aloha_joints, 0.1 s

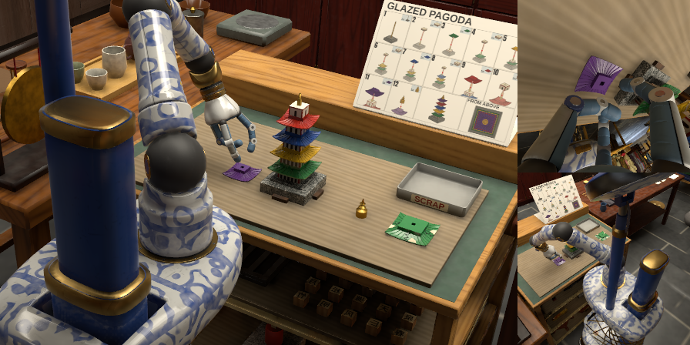R joints -51 48 -31 94 -2 56 118, 499 127 867, -1 -46 -89, -1 -89 46, 40, tips 0 16 116, 30 17 147, -29 17 146. Torso joints 523. Base. Camera -944 -722 1777, 76 42 -50, 50 -87 4
[-0.883, 0.834, -0.543, 1.641, -0.038, 0.975, 2.061, 0.28, 0.000, 0.016, 0.116, 0.030, 0.017, 0.147, -0.029, 0.017, 0.146, 0.523, 0.000, 0.000, 0.000]

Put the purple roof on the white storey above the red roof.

[-0.877, 0.870, -0.532, 1.646, -0.030, 0.933, 2.063, 0.28, 0.000, 0.015, 0.117, 0.030, 0.016, 0.147, -0.029, 0.017, 0.147, 0.523, 0.000, 0.000, 0.000]
